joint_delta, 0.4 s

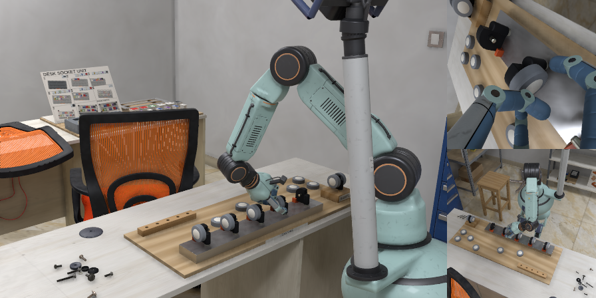R joints -20 34 115 -58 65 -21, 378 -40 91, -2 -79 -62, 2 62 -79, 60, tips 0 24 111, 39 22 147, -39 22 147. Torso joints 214. Base. Camera -651 1129 748, 71 -64 -30, -67 -75 2

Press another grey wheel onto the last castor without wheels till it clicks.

R500479503506509484501t500500500i500500500m499500500 B500500500
